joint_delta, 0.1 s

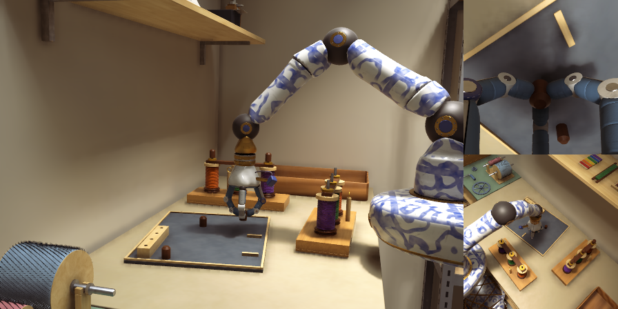R joints 22 51 24 93 -28 42 -23, 565 -42 829, 0 0 -100, 78 63 0, 15, tips 0 -16 131, 13 8 131, -13 7 132. Torso joints 552. Base. Camera 257 1192 1189, 27 -95 -14, -96 -27 2

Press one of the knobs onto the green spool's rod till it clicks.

R548421530585507502493486t500512493i483491487m516491487 B500500500
